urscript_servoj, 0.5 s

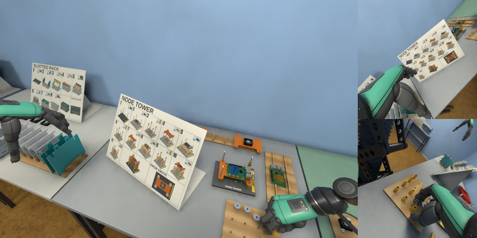R joints 1 54 -15 101 93 -75 -83, 345 -262 42, 0 7 -100, -3 100 7, 24, tips 15 28 125, 24 66 126, 7 66 126, -10 40 66, -21 39 59. L joints 54 109 -50 122 110 -50 -14, 383 372 313, 0 0 -100, -88 48 0, 96, tips 15 12 123, 21 -106 124, 4 -106 125, -13 -107 122, -28 -104 102. Torso joints 339. Base. Head 5 34. Camera 107 8 611, 80 7 -59, 9 -100 0
servoj([0.0232, 0.9482, -0.2591, 1.7587, 1.6146, -1.3065, -1.4401]) # right
rq_move(193) # right
set_thumb([0.015, 0.028, 0.125]) # right
set_index([0.024, 0.066, 0.126]) # right
set_middle([0.007, 0.066, 0.126]) # right
set_ring([-0.010, 0.040, 0.066]) # right
set_little([-0.021, 0.039, 0.059]) # right
servoj([0.9406, 1.8993, -0.8674, 2.1351, 1.9210, -0.8812, -0.2489]) # left
rq_move(0) # left
set_thumb([0.015, 0.012, 0.123]) # left
set_index([0.021, -0.106, 0.124]) # left
set_middle([0.004, -0.106, 0.125]) # left
set_ring([-0.013, -0.107, 0.122]) # left
set_little([-0.028, -0.104, 0.102]) # left
set_torso([0.339])
set_base([0.000, 0.000, 0.0000])
set_head([0.0852, 0.5954])

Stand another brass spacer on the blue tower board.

servoj([0.0250, 0.9347, -0.2712, 1.7372, 1.6037, -1.2985, -1.4592]) # right
rq_move(199) # right
set_thumb([0.015, 0.031, 0.125]) # right
set_index([0.024, 0.063, 0.126]) # right
set_middle([0.007, 0.063, 0.126]) # right
set_base([0.000, 0.000, 0.0001])
